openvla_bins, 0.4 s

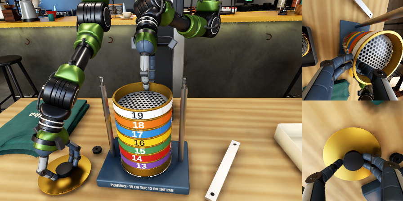R -263 203 590, 6 85 52, 53 -47 71, 47, tips 0 -32 146, 12 32 147, -12 31 147. L -12 -46 571, 0 97 24, -13 24 -96, 0, tips 0 8 145, 12 -7 146, -12 -7 146. Base. Camera 485, -3 -88 -48

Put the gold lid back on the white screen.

128 128 128 128 128 128 55 128 144 122 128 117 125 128 117 125 128 129 130 127 128 128 12 128 146 136 128 113 134 128 113 134 128 128 128
